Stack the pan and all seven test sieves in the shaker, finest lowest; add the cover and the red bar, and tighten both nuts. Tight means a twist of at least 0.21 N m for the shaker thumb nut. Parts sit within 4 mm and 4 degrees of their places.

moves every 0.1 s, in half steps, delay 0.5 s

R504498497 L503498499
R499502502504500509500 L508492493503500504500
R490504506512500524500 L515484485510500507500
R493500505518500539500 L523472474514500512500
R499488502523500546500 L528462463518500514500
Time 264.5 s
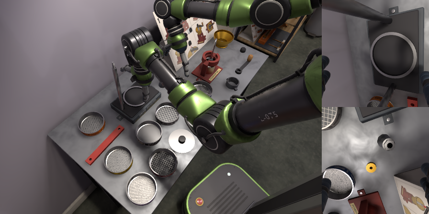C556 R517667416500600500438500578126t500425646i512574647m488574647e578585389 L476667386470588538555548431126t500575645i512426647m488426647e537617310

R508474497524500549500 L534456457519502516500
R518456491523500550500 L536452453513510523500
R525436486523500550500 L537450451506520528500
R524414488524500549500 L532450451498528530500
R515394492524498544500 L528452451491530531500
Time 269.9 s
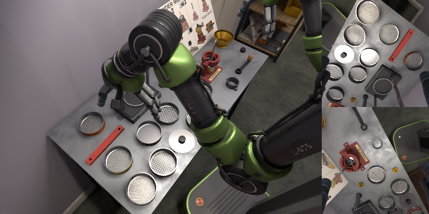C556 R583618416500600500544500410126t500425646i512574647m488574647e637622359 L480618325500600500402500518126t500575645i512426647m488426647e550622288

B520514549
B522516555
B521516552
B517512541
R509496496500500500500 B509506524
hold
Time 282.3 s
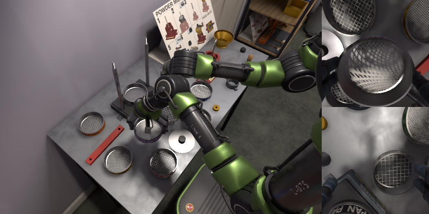C556 R515677384500600500536500407112t500435645i512564646m488564646e608622362 L491673343500600500400500505097t500558645i512444646m488443646e552622269

R571512537502502501500 L437496600
R541506521 L443504579
L457512557
R506500501 L475512530
hold
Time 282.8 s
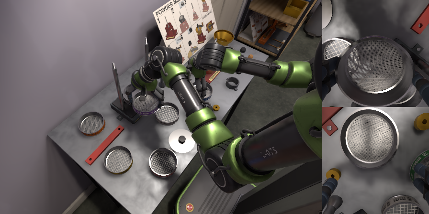C556 R539682397500600499535499406112t500435645i512564646m488564646e629622358 L486672371500600499401500513097t500558645i512444646m488443646e541621291

hold
hold
hold
hold
hold
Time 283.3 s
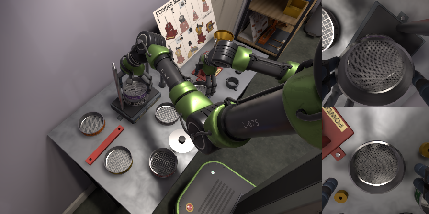C556 R549683403500600500535500406112t500435645i512564646m488564646e635621354 L475674388500600499401500515097t500558645i512444646m488443646e531615309

R499500497 L499500497
hold
R499498497
hold
hold
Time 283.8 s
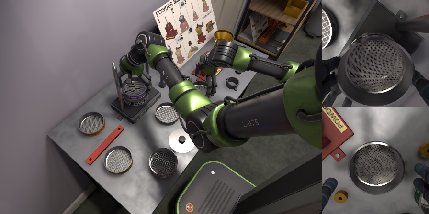C556 R549683403500600500535500406112t500435645i512564646m488564646e635621354 L475674388500600500401500515097t500558645i512444646m488443646e531615309

R501518498 L502500496
R501538498 L505502496
R501552498
R501554498t500505500i500495500m500495500 L504504497
R501540498t500506500 L501508498
R502524496t500506500i500495500m500495500 L501512498
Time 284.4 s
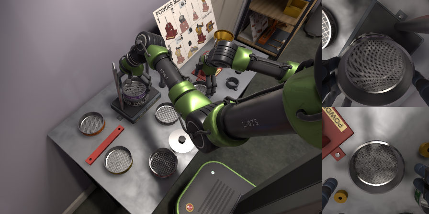C556 R549683402500600500535500406112t500435645i512564646m488564646e635621354 L474674388500600500401500515097t500558645i512444646m488443646e531615309

R501510498t500506500i500495500m500494500 L501512498
Rt500501500i500494500m500494500 L501510498
Rt500502500i500499500m500498500 L501506498
Rt500510501i500493501m500493501
Rt500520502i500488502m500488502
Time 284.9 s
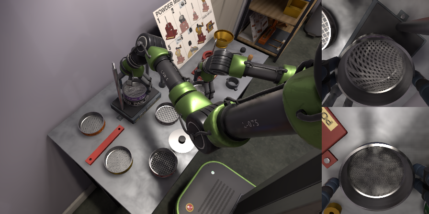C556 R548694402500600500535500406103t500440645i512560646m488560646e634621355 L475676388500600500401500515097t500558645i512444646m488443646e532615308

Rt500525501i500483502m500483502
L501502498500500500500
Rt500523500i500481501m500480501 Lt500483501i500514501m500514501
L501500498t500494501i500505501m500505501
L501498498t500501500i500499500m500499500
Lt500502500i500498500m500498500
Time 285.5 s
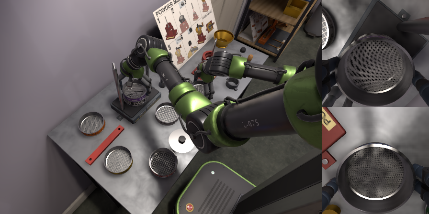C556 R548694402500600500535500406098t500442645i512557646m488558646e633621355 L475677388500600500401500515097t500558645i512444646m488443646e531615309

Lt500503500i500497500m500497500
Lt500504500i500496500m500496500
R502496496 L503492499t500505500i500495500m500495500
R500476496 L504472497t500503500i500497500m500497500
R495452493 L505452494
R480430478 L521448482
R461422462500498500500 L542458463
R441426444 L558478436
R429436434 L560496410
R419446426 L537512391
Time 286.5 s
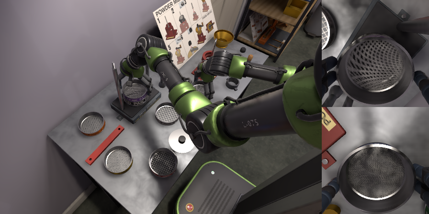C556 R549693402500600500535500406097t500443645i512557647m488558647e634621355 L475676388500600500401500515111t500565645i512437647m488437647e531615308

R415452424 L508522380
R407458431498498499500 L479528381
R401460439 L459530384
R395464455 L451530387500498500500
R390468468 L447530385
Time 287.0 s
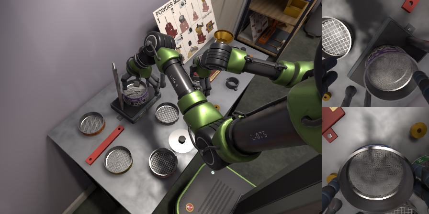C556 R541680396500600500535500406097t500443645i512557647m488558647e630622358 L482668381500600500401500515111t500565645i512437647m488437647e538619298

R387472484 L449530386
R386478499 L448530387
R385482517 L448530387
R386488529 L448528392499498502500
R389494539 L458524408
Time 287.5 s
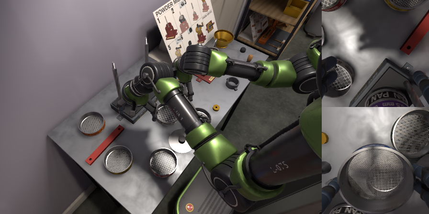C556 R518669380500600500536500407097t500443645i512557647m488558647e611622361 L479674353500600500401500514111t500565645i512437647m488437647e545623279

R398498544501498503500 L469518430
R418506541 L484510458
R440510529
R468510517
hold
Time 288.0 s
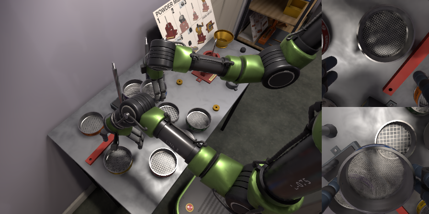C556 R493665381501600500536499407097t500443645i512557647m488558647e585617362 L467681328501600500401501514111t500565645i512437647m488437647e552623272

hold
R503498499
hold
hold
hold
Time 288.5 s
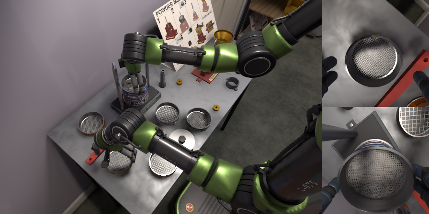C556 R475667388501600500537500407097t500443645i512557647m488558647e568608365 L462684319500600500401500513111t500565645i512437647m488437647e554622272

hold
R504498500 L504498502
hold
hold
hold
R506498501498500504500
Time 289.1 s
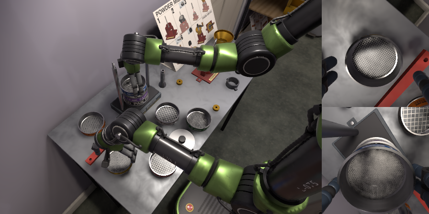C556 R474667388500600500537500407097t500443645i512557647m488558647e567608365 L462684319500600500401500513111t500565645i512437647m488437647e554622272

R508500502497502505500
R508502502
R506504501
R504508500
R503512499
R503514499
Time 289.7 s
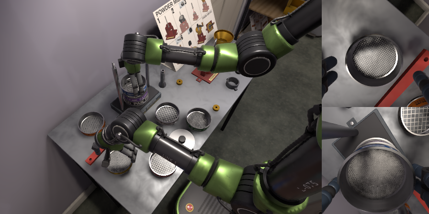C556 R475667388499600499537500407097t500443645i512557647m488558647e568609365 L462684319500600500401500513111t500565645i512437647m488437647e554622272

R502512501
hold
hold
hold
Rt500511501i500491501m500490501
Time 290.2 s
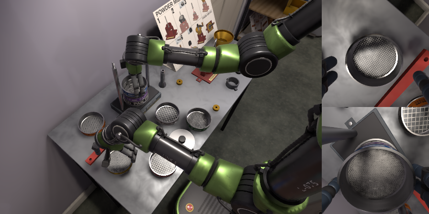C556 R475669388498600499536500407097t500443645i512557647m488558647e569609365 L462684319500600500401500513111t500565645i512437647m488437647e554622272

R503498499t500501500i500500501m500500501
Rt500498500i500502500m500502500
Rt500497500i500503500m500503500
Rt500496500i500503500m500503500
R504492500t500493500i500505500m500505500
R504470500t500495500i500503500m500503500
R508450497m500501500
R530448486
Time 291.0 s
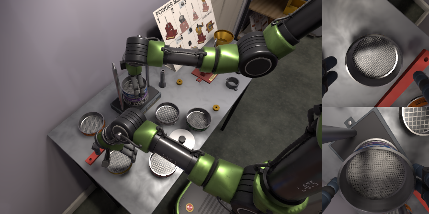C556 R475670388498600499536500407100t500442645i512559647m488560647e569609365 L462684319500600500401500513111t500565645i512437647m488437647e554623272

R559460472
R592482458
R613502451
R625520450501500498500
R626532453
R624542456500500496500 L502498501
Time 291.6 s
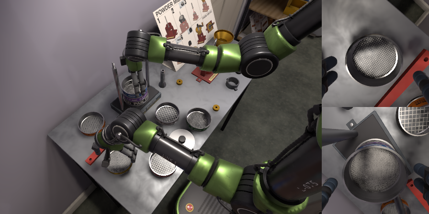C556 R477664388497600499536500407111t500435645i512563647m488564647e571610365 L462684319500600500401500513111t500565645i512437647m488437647e554622272

R622550460
R621554462
R621554462501502498500
R621554462
R619552463
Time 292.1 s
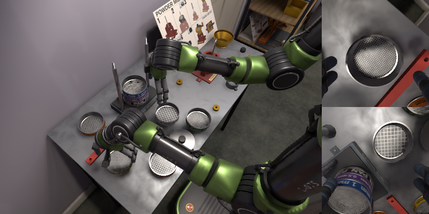C556 R500665378497600499536500407111t500435645i512563647m488564647e594620361 L463683319500600500401500513111t500565645i512437647m488437647e554623272

R602544469499502497500
R580534476
R548520486
hold
hold
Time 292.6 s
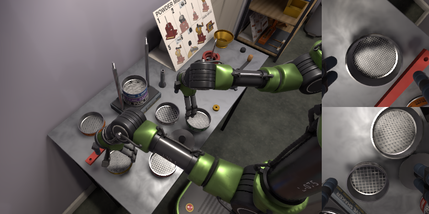C556 R526676369499600500535500406111t500435645i512563647m488564647e619623361 L462683319500600500401500513111t500565645i512437647m488437647e554623272

hold
hold
hold
R504520497
R502538496
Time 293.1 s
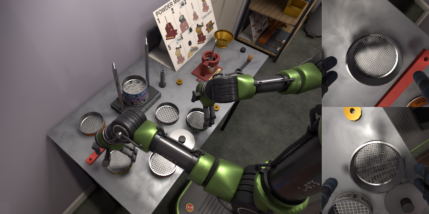C556 R542683364500600500535500406111t500435645i512563647m488564647e633621364 L463683319500600500401500513111t500565645i512437647m488437647e554623272

R502554496
R501554498t500505501i500497500m500496500
R503542499t500506501i500496500m500495500
R503524499t500506500m500495500
Rt500504500i500496500m500495500
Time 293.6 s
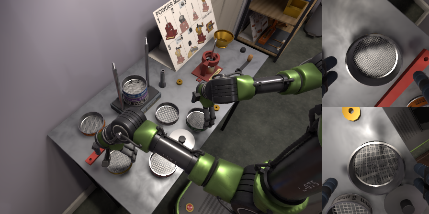C556 R542685364500600500535500406111t500435645i512563647m488564647e632621364 L462683319500600500401500513111t500565645i512437647m488437647e554623272

Rt500504500i500496500m500495500
Rt500499500i500501500m500499500
R502496501t500508501i500496501m500494501
R502476501t500517501i500489501m500488501
R497452501t500524500i500483501m500483501
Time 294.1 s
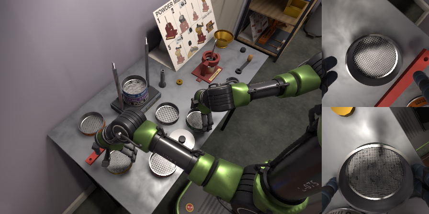C556 R542694364500600500535500406102t500441646i512560647m488559647e631622364 L462683319500600500401500513111t500565645i512437647m488437647e554623272

R482422504m500482501
R462404507500498500500t500522500i500482501m500480501
R439400513
R420410519
R407422524
R399430529502498501500
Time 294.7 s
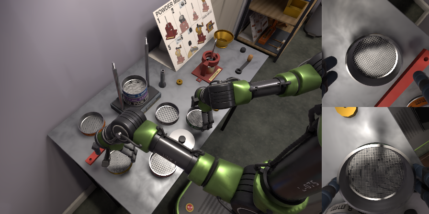C556 R541689364500600500535500406097t500444646i512558647m488558646e632622364 L462683319500600500401500513111t500565645i512437647m488437647e554623272

R396438531
R394446535
R392456539
R390464542
R388474546
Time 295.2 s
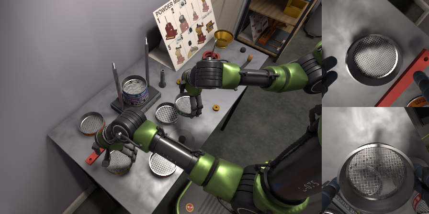C556 R526670368500600499535499406097t500444646i512558647m488558646e620623361 L462683319500600500401500513111t500565645i512437647m488437647e554623272

R387482549
R387490552
R393496550
R413504541
R440512529
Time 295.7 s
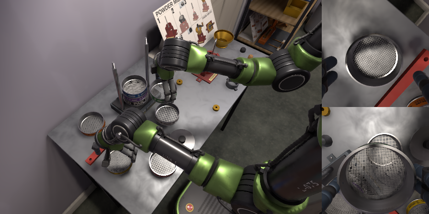C556 R501660376500600500536500407097t500444646i512558647m488558646e595620361 L462683319500600500401500513111t500565645i512437647m488437647e554623272

R469510516
hold
R500500500
hold
hold
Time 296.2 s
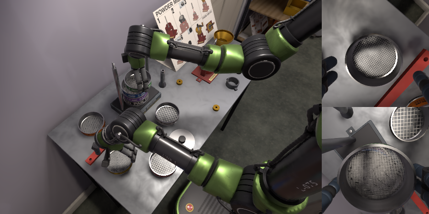C556 R478659387501600500536500407097t500444646i512558647m488558646e572611364 L462684319500600500401500513111t500565645i512437647m488437647e554622272

R502502501 L504518500
R501508503 L506536501
R501512503 L507552499
R502512501 L504552500t500495500i500504500m500504500
R503512499 L504540500t500494500i500505500m500505500
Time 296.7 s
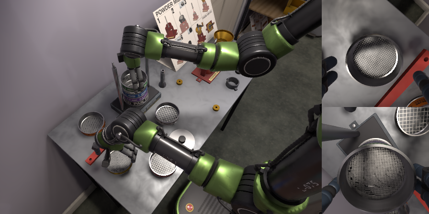C556 R475661388500600500536500407097t500444646i512558647m488558646e568608365 L463683319500600500401500513111t500565645i512437647m488437647e554622272

R503512499 L504524502t500494500i500505500m500505500
Lt500494500i500505500m500505500
L503502499t500500501i500501500m500506500
Lt500496501i500503501m500503501
Lt500487501i500509501m500508501
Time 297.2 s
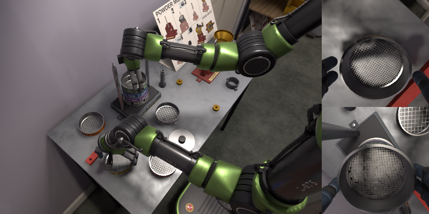C556 R475663388500600500536500407097t500444646i512558647m488558646e568608365 L463691319500600500401500513110t500564645i512438647m488437647e553623272

Lt500477500i500515501m500514501
Lt500476500i500518501m500517501
Lt500477500i500519501m500519501
Rt500516500i500486501m500485501
R504500500t500505501i500495501m500495501
R504498500t500499500i500501500m500501500
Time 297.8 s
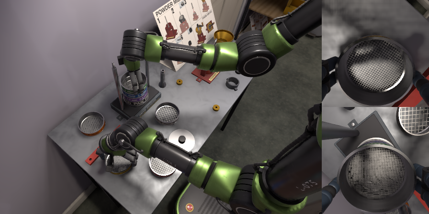C556 R475664388500600500536500407097t500444646i512558647m488558646e568608365 L463694319500600500401500513099t500558645i512442647m488442647e553623272

Rt500498500i500502500m500502500
Rt500497500i500503500m500503500
Rt500496500i500504500m500504500
R503492499t500494500i500505500m500504500
R503472499i500502500m500502500
R508450497t500505500i500496500m500495500 L502496501
R530448486t500512500i500489500m500487500 L504474502
R559458474t500512500i500489500 L508448506
R593478465t500512500i500489500m500488500 L522420518
R615492461t500512500i500489500m500488500 L541404535
R629504464t500512500i500489500m500487500 L560406554
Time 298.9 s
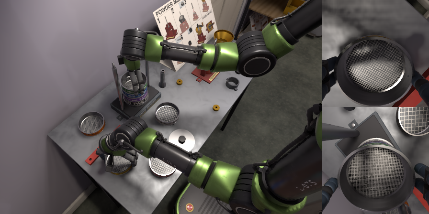C556 R475663388500600500536500407111t500436645i512564647m488564646e568608365 L463694319500600500401500513097t500556645i512442647m488442646e553623272

R634508473t500512500i500489500m500488500 L573418567
R635514482t500512500i500488500m500488500 L580428576501502498500
R634516489t500512500i500488500m500488500 L581432578
R635518491t500505500i500488500m500490500 L579432582
R637516492t500505500i500494500m500495500 L575432586
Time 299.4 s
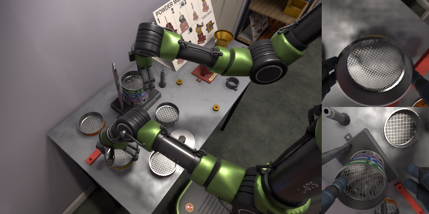C556 R488655383499600500536501407080t500452645i512550647m488548646e580615363 L466683322500600500401500513097t500556645i512442647m488442646e555622270

R637516492t500503500i500495500m500496500 L564434594
R637518492m500498500 L548440604498502499500
R634518493t500509498i500493499m500493499 L522448613
R630518493t500503499i500497499m500498499 L496458620
R611514495t500499500i500499500m500501500 L469470619
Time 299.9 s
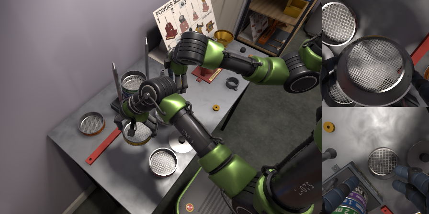C556 R517658378499600500536500407046t500469646i512533647m488531647e608622361 L483666337500600500401500514097t500556645i512442647m488442646e554622268

R587510493t500496501m500503501 L450480614
R552504495m500502501 L435488608
R524502497 L429494598
L437504578
L453512557
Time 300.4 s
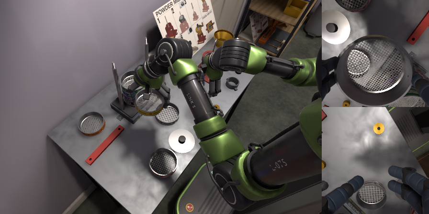C556 R547662377499600500536500407033t500476645i512526646m488524646e639620361 L491654360500600499401500515097t500556645i512442647m488442646e544622283

L475512530
hold
hold
hold
L501498498502500501500
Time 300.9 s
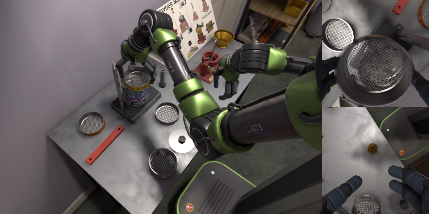C556 R558663376499600500536500407038t500472645i512527647m488527647e651617362 L478652384500600499401501515097t500556645i512442647m488442646e533616307

hold
hold
R499500497 L499498497
R500500496 L500498496
hold
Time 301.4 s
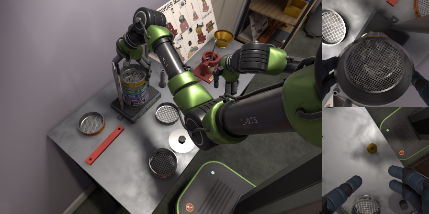C556 R559663376500600500536500407038t500472645i512527647m488527647e651617362 L475654388500600499401500515097t500556645i512442647m488442646e531614310

hold
hold
L501502498
L503508499
L503512499
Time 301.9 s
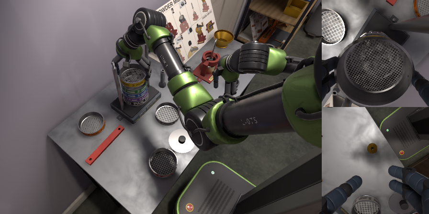C556 R558663376500600500536500407038t500472645i512527647m488527647e651617362 L474654388500600500401500515097t500556645i512442647m488442646e531614310

L503514499
L501512498
L501512498
hold
hold
hold
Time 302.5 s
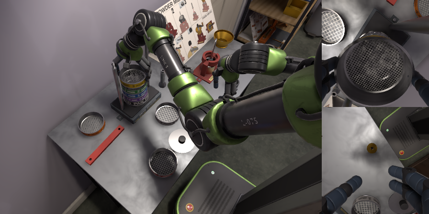C556 R558663376500600500536500407038t500472645i512527647m488527647e651617362 L475656388500600500401500515097t500556645i512442647m488442646e531614310

Lt500489501i500510501m500510501
L501498498t500499500i500500501m500500501
L501496498t500502500i500498500m500498500
Lt500503500i500497500m500497500
Lt500504500i500497500m500497500
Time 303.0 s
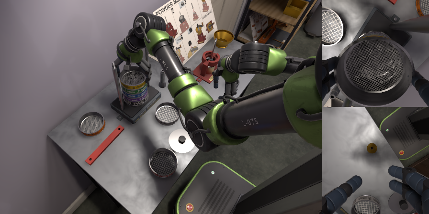C556 R558663376500600500536500407038t500472645i512527647m488527647e651617362 L475658388500600500401500515097t500556645i512442647m488442646e531614309

L502492496t500507500i500495500m500495500
L502474496t500505500i500497500m500497500
L504454493i500499500m500499500
L516448477
L534456457i500501500
L555474429
L568488409
L569502394
L557512390
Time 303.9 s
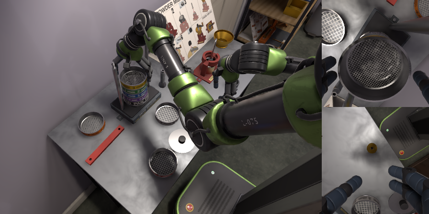C556 R558663376500600500536500407038t500472645i512527647m488527647e651617362 L475654388500600500401500515112t500565645i512436647m488436647e531614310

L525530396
L485544411
L443556436
L411560463
L395560486
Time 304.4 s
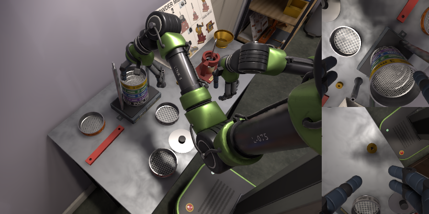C556 R558663376500600500536500407038t500472645i512527647m488527647e651617362 L486648373499600501401499515111t500565645i512437647m488437647e539620296

L386558497500498500500
L386556502
L386556502
L386556502
L386556502
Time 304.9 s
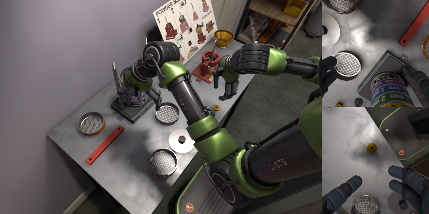C556 R558663376500600500536500407038t500472645i512527647m488527647e651617362 L483657356500600500401500515111t500565645i512437647m488437647e544622283

L385556504
L390554504501498503500
L406544503
L428532503
L459516501
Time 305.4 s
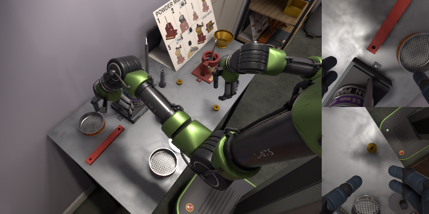C556 R558663376500600500536500407038t500472645i512527647m488527647e651617362 L458670356501600500401501514111t500565645i512437647m488437647e532620292

L482506500
hold
hold
hold
hold
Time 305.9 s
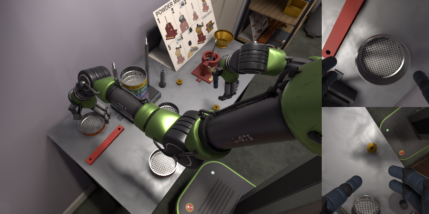C556 R558663376500600500536500407038t500472645i512527647m488527647e651617362 L435682357501600500401501513111t500565645i512437647m488437647e517613301

hold
L502518501
L502536501
L503552499
L503554499t500495500i500504500m500504500
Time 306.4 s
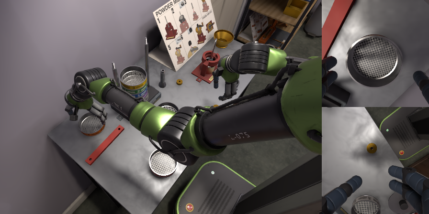C556 R558663376500600500536500407038t500472645i512527647m488527647e651617362 L431683357500600500401500513111t500565645i512437647m488437647e515612302

L503540499t500494500i500505500m500505500
L503522499t500494500i500505500m500505500
L503510499t500494500i500505500m500505500
Lt500497500i500501500m500505500
L501500498t500495501i500503501m500503501
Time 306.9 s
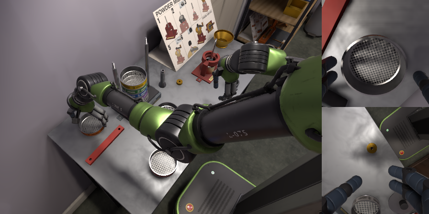C556 R558663376500600500536500407038t500472645i512527647m488527647e651617362 L431689357500600500401500513111t500565645i512437647m488437647e514612303

L501496498t500487501i500509501m500509501
L501474498t500479501i500516501m500515501
L505446496t500477500i500518501m500518501
L518414491t500477500i500519501m500519501
L538394484i500519501
